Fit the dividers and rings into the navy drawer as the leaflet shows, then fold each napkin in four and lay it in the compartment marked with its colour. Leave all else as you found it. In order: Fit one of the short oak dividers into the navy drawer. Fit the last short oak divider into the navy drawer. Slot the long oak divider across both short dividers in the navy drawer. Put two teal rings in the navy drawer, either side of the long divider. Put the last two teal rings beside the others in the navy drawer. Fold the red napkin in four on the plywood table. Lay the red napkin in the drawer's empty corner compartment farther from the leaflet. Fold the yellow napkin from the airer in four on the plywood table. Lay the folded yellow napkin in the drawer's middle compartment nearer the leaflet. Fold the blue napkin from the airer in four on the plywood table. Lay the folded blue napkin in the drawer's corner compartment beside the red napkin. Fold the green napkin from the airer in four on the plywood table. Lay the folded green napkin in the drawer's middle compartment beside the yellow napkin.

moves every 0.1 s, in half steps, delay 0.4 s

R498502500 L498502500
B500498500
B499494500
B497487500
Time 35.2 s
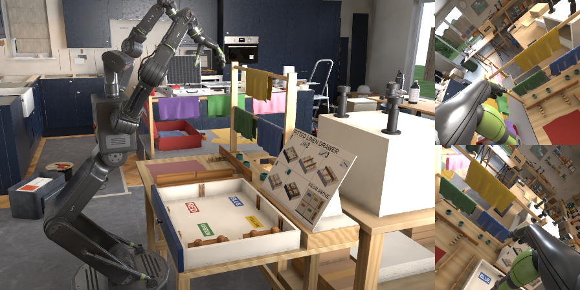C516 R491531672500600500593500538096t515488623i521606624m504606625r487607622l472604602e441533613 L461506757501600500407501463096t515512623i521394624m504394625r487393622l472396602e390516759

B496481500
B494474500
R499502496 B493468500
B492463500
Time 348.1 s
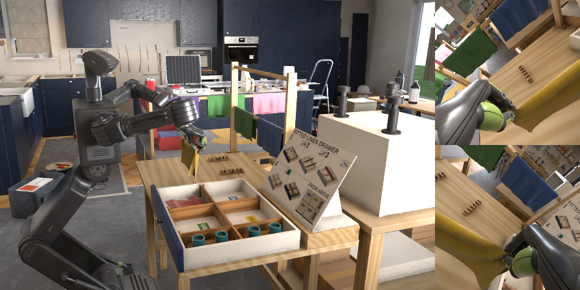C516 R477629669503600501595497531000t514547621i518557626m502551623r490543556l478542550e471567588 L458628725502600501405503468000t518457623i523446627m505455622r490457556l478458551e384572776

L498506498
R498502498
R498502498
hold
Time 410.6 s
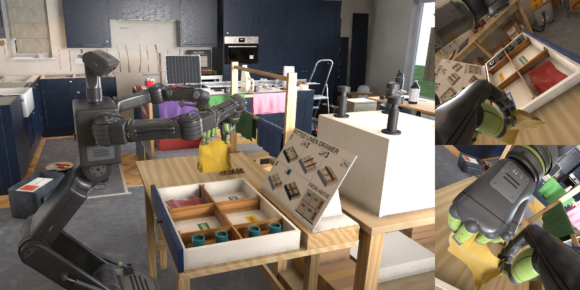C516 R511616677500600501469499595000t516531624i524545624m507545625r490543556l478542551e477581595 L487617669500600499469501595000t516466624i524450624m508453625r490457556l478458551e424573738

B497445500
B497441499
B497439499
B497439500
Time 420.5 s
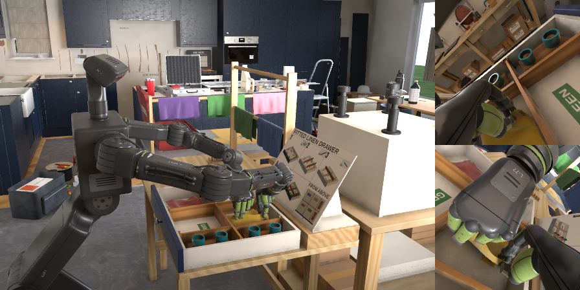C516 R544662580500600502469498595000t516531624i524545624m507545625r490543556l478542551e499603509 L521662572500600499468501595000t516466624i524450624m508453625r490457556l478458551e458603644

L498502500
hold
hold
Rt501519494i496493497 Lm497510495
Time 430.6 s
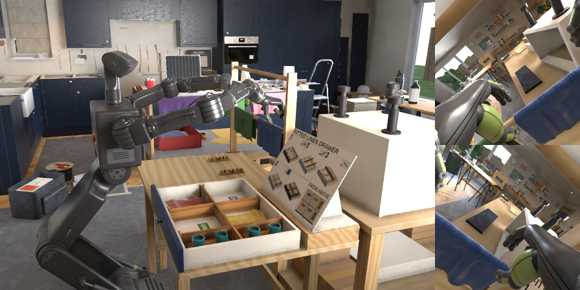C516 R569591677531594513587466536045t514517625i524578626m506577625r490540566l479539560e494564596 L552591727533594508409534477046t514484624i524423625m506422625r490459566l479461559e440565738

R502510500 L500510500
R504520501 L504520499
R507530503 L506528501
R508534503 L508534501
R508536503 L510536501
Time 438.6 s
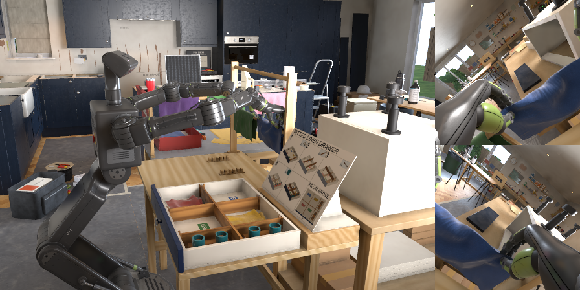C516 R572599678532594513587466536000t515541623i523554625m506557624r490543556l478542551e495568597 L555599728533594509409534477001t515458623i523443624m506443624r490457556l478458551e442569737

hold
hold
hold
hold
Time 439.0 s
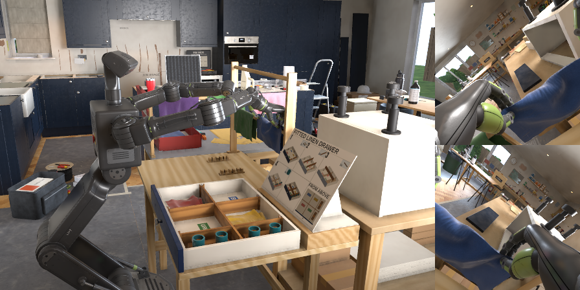C516 R572599678532594513587466536000t515541623i523554625m506557624r490543556l478542551e495568597 L555599728533594509409535477000t515459622i524444624m506443624r490457556l478458551e442569737

hold
hold
hold
hold
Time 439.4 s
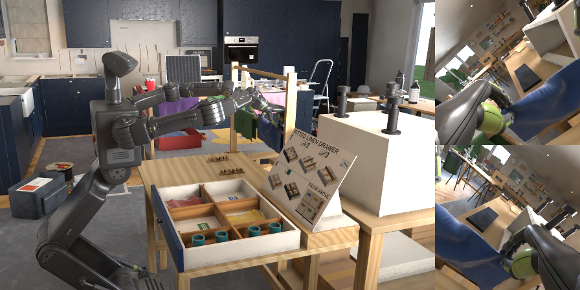C516 R572599678532594513587466536000t515541623i523554625m506557624r490543556l478542551e495568597 L555599728533594509409535477000t515459622i524444624m506443624r490457556l478458551e442569737

hold
Rt501506498i499497499m499497499 Lt501495499i499502500m500502500
Rt501511496i499494498m499494498 L498500500t501490496i499505498m500504498
R496498499t501512496 Lt501489496i499506498m500505498
Rt501513495m500494497 L498498498t501489496m500505498
R498498498i498493497 Li499506498
R498498500m500493497 L498496498
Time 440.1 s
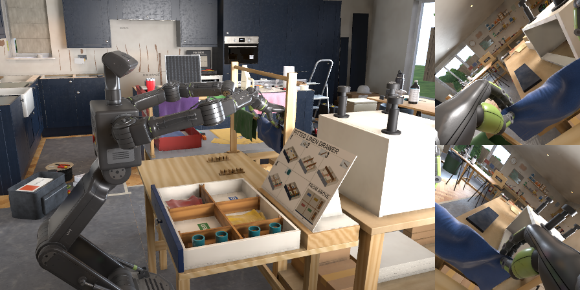C516 R572599678532594513587466536000t515541623i523554625m506557624r490543556l478542551e495568597 L555599728533594509409534477000t516458623i523444625m506444624r490457556l478458551e442569737

R498496500 L496496501t501489496m499505498
R498496500 L496496501
hold
Lt501489496m500505498
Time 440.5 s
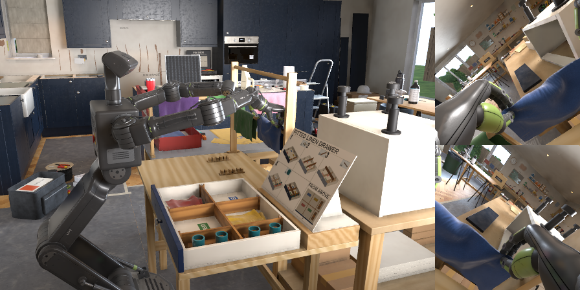C516 R572598678532594513587466536000t515541623i523554625m506556624r490543556l478542551e495568597 L555598728533594509409534477000t516458623i524444624m506444624r490457556l478458551e442569737

Li499507498
hold
hold
Lt500488495m500505498
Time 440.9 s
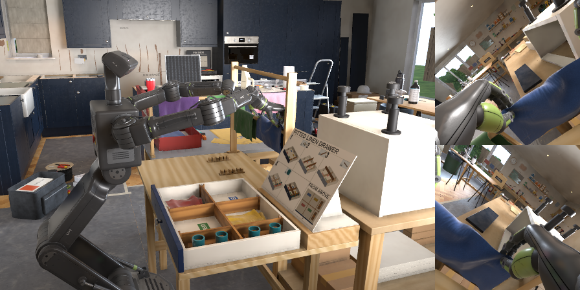C516 R572598678532594513587466536000t515541623i523554625m506556625r490543556l478542551e495567597 L555598728533594509409535477000t516457623i524444624m506445624r490457556l478458551e442569737

R496496499 L496498499
R494490499 L494492499
R490482497 L490482499
R488476498 L488476500
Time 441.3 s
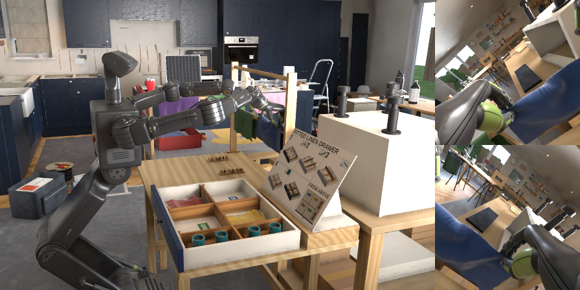C516 R572598678532594513587466536000t515541623i523554625m506556625r490543556l478542551e495567597 L555598728533594509409534477000t516457623i524445625m506445624r490457556l478458551e442569737

R483470496 L484470500
R477470495 L478468499
R471474494 L469472496498500502500
R467480493498500502500 L465480493499500504500
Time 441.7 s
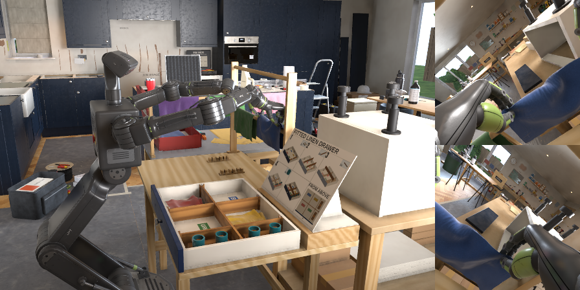C516 R571595678532594513587466536000t515541623i523554625m506556625r490543556l478542551e494566596 L554595728533594509409534477000t516457623i524445625m506446624r490457556l478458551e441567738

R462486491497500505500e492480485 L460488491499500504500e477480520
R456492490497500507500e492478483 L458494490499500506500
R454496490499500506500 L454496490499500506500
R454496488499500506500 L454496490499500506500
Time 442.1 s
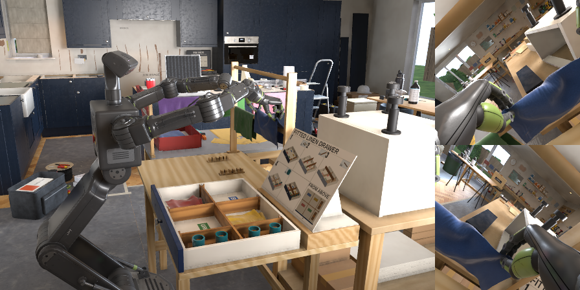C516 R566589676532594513587466536000t515541623i523554625m506556625r490543556l478542551e493563593 L549589727532594508409534476000t516457623i524445625m506446624r490457556l478458551e438564741

R456498490497500507500 L454496490499500506500
R456498490497500507500 L456498490497500507500
R454502492499500506500 L456502490497500507500
R456506490499500506500 L456508490499502506500
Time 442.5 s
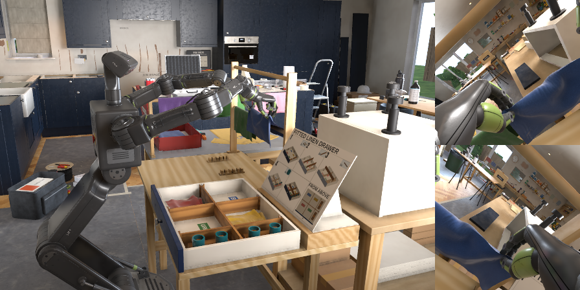C516 R556587674527595512588470536000t515541623i523554625m506556625r490543556l478542551e492559589 L539587725529595508408530476000t516457623i524445625m506446624r490457556l478458551e432560746

R458512492497500507500 L456512492499502506500
R457516494497500507500 L456516492497500507500e478494517
R457518494497500507500 L456516492497500508500
R458518492497500507500 L459518494499500508500
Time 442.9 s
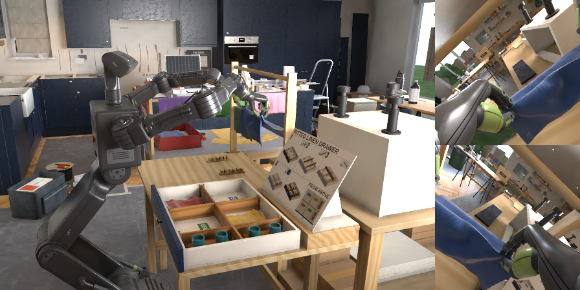C516 R548587672524597510589474537000t515541623i523554625m506556625r490543556l478542551e491558585 L531587723525597506406526476000t516457623i524445625m506446624r490457556l478458551e427559750

R458518492497500507500e495492491 L458518492499500508500
R459518494497500507500 L458518492499500506500
R461516493497500507500 L461516493499500506500
R467514495 L467514495499500506500
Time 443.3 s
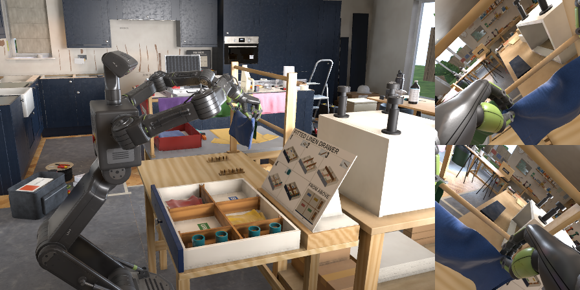C516 R539590671519598508590479537000t515541623i523554625m506556625r490543556l478542551e490558582 L522590721520598505405521476000t516457623i524445625m506446624r490457556l478458551e423559754

R475510495499500504500 L475510495499500504500
R481508497499500504500 L481508497499500504500
R488506500 L488506498
hold
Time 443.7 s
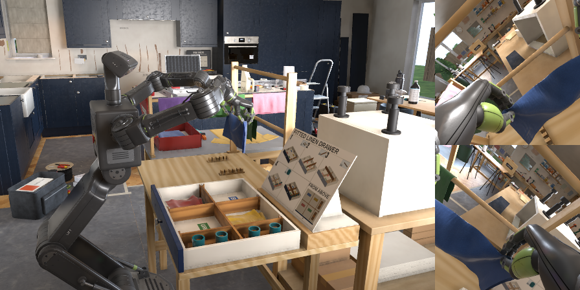C516 R530594669515599506591484537000t515541623i523554625m506556624r490543556l478542551e490557580 L514594720516599504404517476000t516457623i524445625m506446624r490457556l478458551e419559757

R496502499
R498500498
hold
R498500500
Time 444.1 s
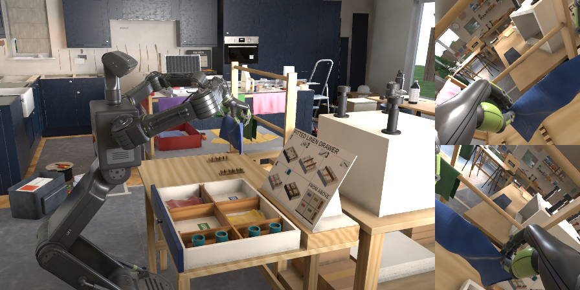C516 R527595669513599506592486538000t515541623i523554625m506556624r490543556l478542551e490557580 L510595720514599504404514476000t516457623i524445625m506446624r490457556l478458551e418559758

hold
hold
hold
hold
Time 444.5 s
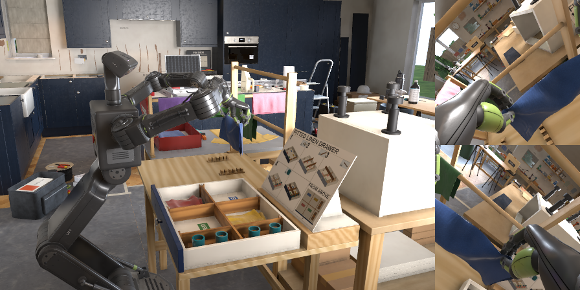C516 R527595669513599506592486538000t515541623i523554625m506556624r490543556l478542551e490557580 L510595720514599504404514476000t516457623i524445625m506446624r490457556l478458551e418559758

hold
hold
hold
hold
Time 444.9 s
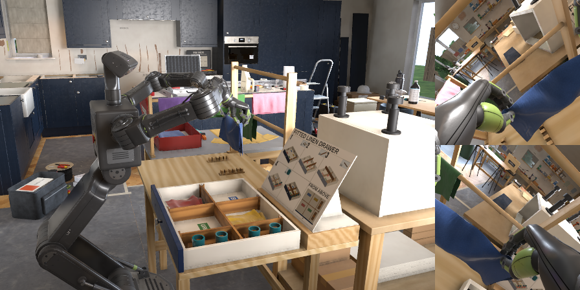C516 R527595669513599506592486538000t515541623i523554625m506556624r490543556l478542551e490557580 L510595720514599504404514476000t516457623i524445625m506446624r490457556l478458551e418559758

L498500498
hold
hold
L498502498
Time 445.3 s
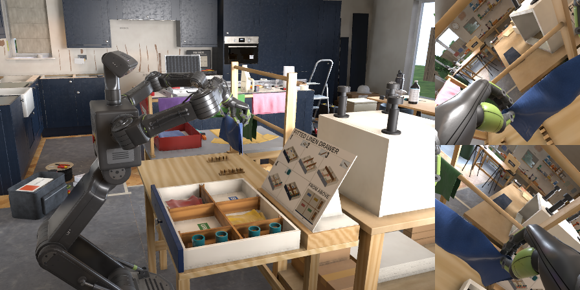C516 R527595669513599506592486538000t515541623i523554625m506556624r490543556l478542551e490557580 L510595720514599504404514476000t516457623i524445625m506446624r490457556l478458551e418559758

hold
hold
B495505500
B484515500
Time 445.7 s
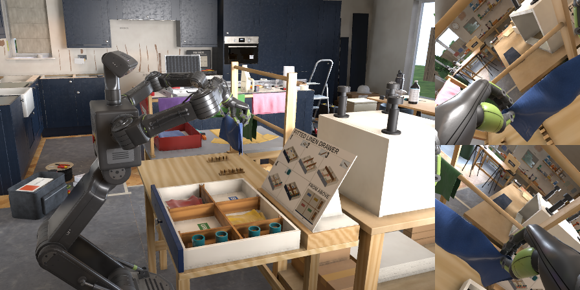C516 R527595669513599506592486538000t515541623i523554625m506556624r490543556l478542551e490557580 L510595719514599504404514476000t516457623i524445625m506446624r490457556l478458551e418559758

B473525500
R485494506 B467531500
B468530501
B476523501
B488512500
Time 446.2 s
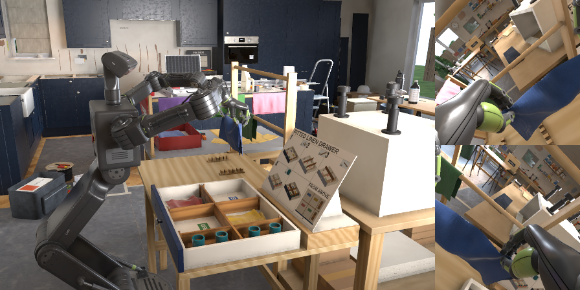C516 R523596670512599506592486537000t515541623i523554625m506556624r490543556l478542551e482557583 L507596721513599504404513476000t516457623i524445625m506446624r490457556l478458551e410559761

hold
hold
hold
hold
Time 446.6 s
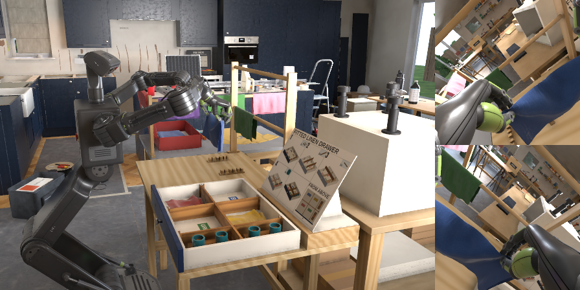C516 R505594678514599505591485538000t515541623i523554625m506556624r490543556l478542551e469557589 L488595728514599503404515475000t516457623i524445625m506446624r490457556l478458551e397559766

hold
hold
hold
hold
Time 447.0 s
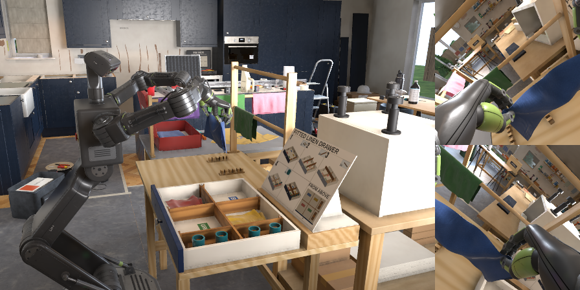C516 R507595677513599506592486538000t515541623i523554625m506556624r490543556l478542551e469557588 L490595727513599504404514476000t516457623i524445625m506446624r490457556l478458551e397559766

hold
hold
hold
hold
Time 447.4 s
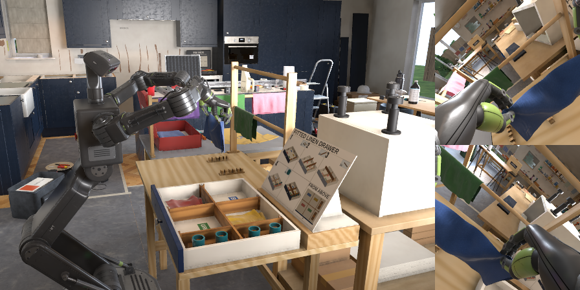C516 R506595677513599506592486538000t515541623i523554625m506556624r490543556l478542551e469557589 L490595728514599504404514476000t516457623i524445625m506446624r490457556l478458551e397559766

R492508499 L490508499
R484514498500500502500 L482514499500500502500
R475522495498502502500 L474522500
R469526496498502502500 L469528498498498502500
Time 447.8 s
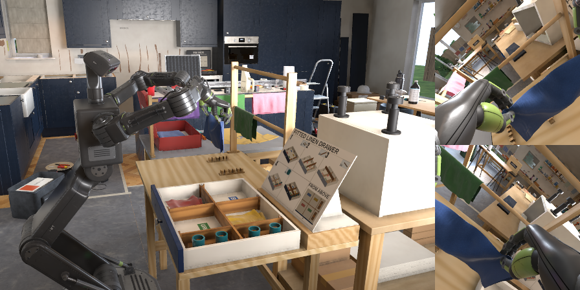C516 R506595677513599506592486538000t515541623i523554625m506556624r490543556l478542551e469557589 L490595728514599504404514476000t516457623i524445625m506446624r490457556l478458551e397559766

R463532495499502504500 L464534499499498504500
R461536495499502504500 L460536500499498506500
R459538494499502504500 L457536498
R459538496499502504500 L457536498499498504500
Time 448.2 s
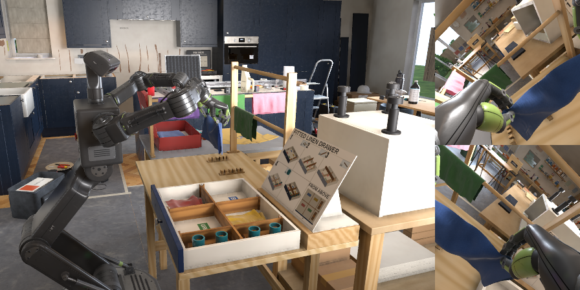C516 R503598677512599505592487537000t515541623i523554625m506556625r490543556l478542551e469558588 L486598727513599504404513475000t516457623i524445625m506446624r490457556l478458551e395561768

R459538496499502504500 L457538498499498504500
R459538496497502507500e503502504 L457538498499498506500
R459538494e501500506 L459538498499498506500
R461538495499500504500 L461540497499500504500
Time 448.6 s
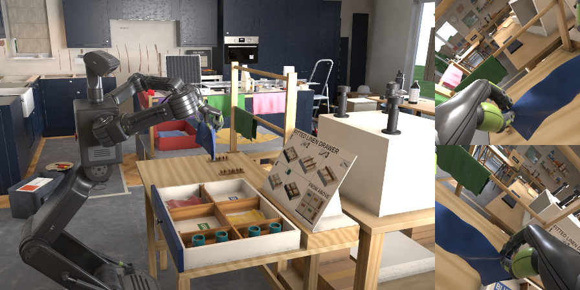C516 R494606676509599504593490536000t515541623i523554625m506556625r490543556l478542551e470560588 L477606727510599503404510474000t516457623i524445625m506446624r490457556l478458551e390564772

R465542495499500504500 L463542497499500504500e483510510
R467546495499500504500 L465544497499500504500e485508508
R469548494499500504500 L469546496
R473548496 L471550494499500504500
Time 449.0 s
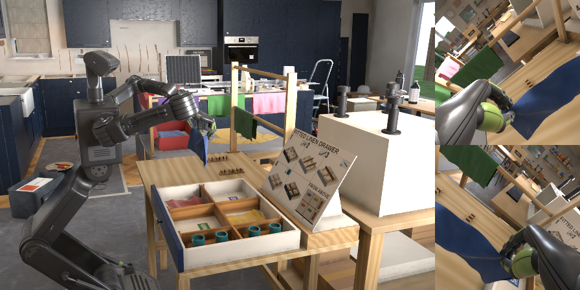C516 R485615675506600502594494535000t515541623i523554625m506556625r490543556l478542551e471561589 L468615727506600502404506472000t516457623i524445625m506446624r490457556l478458551e387567775

R475550495498500502500 L473550496
R477550495 L477550495
R483546496 L483544496500500502500
R488538498500500502500e503510510 L490536497
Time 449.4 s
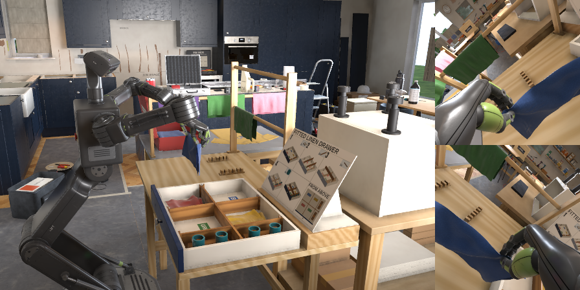C516 R479623674503600502594497535000t515541623i523554625m506556625r490543556l478542551e472565590 L462623727504600501404504472000t516457623i524445625m506446624r490457556l478458551e384570776

R494528499e501506510 L494526499
R496518499 L496518499
R498510498 L496510499
L498504498
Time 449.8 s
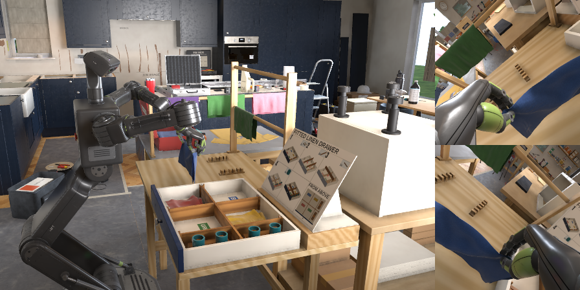C516 R475633673502600501594498535000t515541623i523554625m506556625r490543556l478542551e474569592 L458633726502600501404502472000t516457623i524445625m506446624r490457556l478458551e384575778

hold
hold
hold
hold
